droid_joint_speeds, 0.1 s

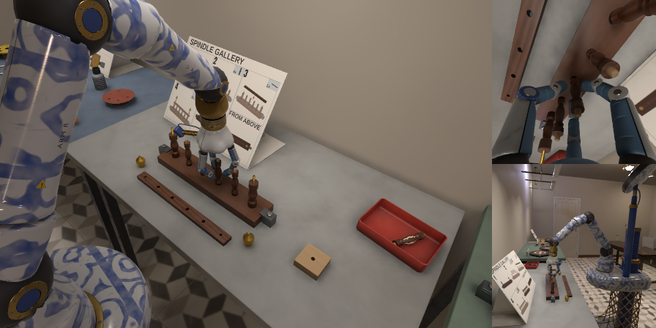R joints -18 30 -3 102 2 45 9, 520 129 74, 5 1 -100, 99 9 5, 28, tips 0 -21 146, 19 11 146, -20 11 146. Torso joints 479. Base. Camera 128 -358 616, 55 54 -64, 72 -70 3

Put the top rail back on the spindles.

[0.00, 0.00, 0.00, 0.00, 0.00, 0.00, 0.00, 0.79, 0.000, 0.000, 0.000, 0.000, 0.000, 0.000, 0.000, 0.000, 0.000, 0.000, 0.000, 0.000, 0.00]
